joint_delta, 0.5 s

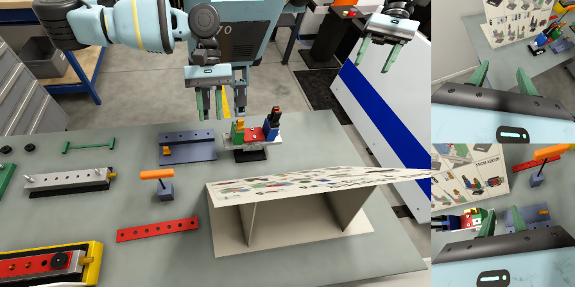R joints 120 38 -91 126 -122 89 88, 501 -126 171, 63 0 -78, 1 -100 0, 34. L joints 69 109 -40 137 -74 34 -2, 409 338 227, 64 -43 -63, -57 -83 -1, 60. Torso joints 440. Base. Camera 858 -165 566, -56 9 -82, 12 99 2

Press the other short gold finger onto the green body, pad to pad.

R481580495494556460421500 L499500501500499501502500 B500500500
